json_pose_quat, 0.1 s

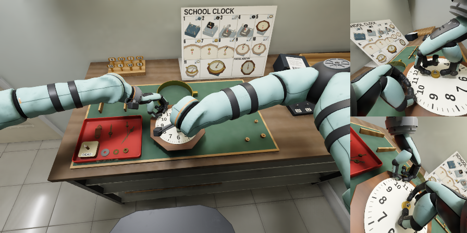R 439 -43 69, 0 0 -100, 100 4 0, 11, tips 14 22 90, 16 53 92, 5 38 54. L 484 6 64, -34 -36 -87, -71 70 -1, 0, tips 15 -31 90, 16 -48 92, 5 -37 62. Base. Head -5 46. Camera 148 -5 520, 58 -6 -81, -8 -100 1
{"right": {"position": [0.439, -0.043, 0.069], "rotation": [0.003, 0.691, 0.723, -0.001], "gripper": 0.011, "thumb": [0.014, 0.022, 0.090], "index": [0.016, 0.053, 0.092], "middle": [0.005, 0.038, 0.054]}, "left": {"position": [0.484, 0.006, 0.064], "rotation": [0.235, 0.370, -0.893, 0.105], "gripper": 0.000, "thumb": [0.015, -0.031, 0.090], "index": [0.016, -0.048, 0.092], "middle": [0.005, -0.037, 0.062]}, "base": [0.000, 0.000, 0.000], "head": [-0.086, 0.801]}

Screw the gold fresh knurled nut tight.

{"right": {"position": [0.440, -0.043, 0.069], "rotation": [0.001, 0.510, 0.860, 0.002], "thumb": [0.014, 0.023, 0.090], "index": [0.016, 0.055, 0.092], "middle": [0.005, 0.037, 0.057]}, "left": {"position": [0.483, 0.005, 0.064], "rotation": [0.234, 0.370, -0.893, 0.104], "thumb": [0.014, -0.031, 0.091], "index": [0.015, -0.047, 0.092], "middle": [0.005, -0.037, 0.063]}}
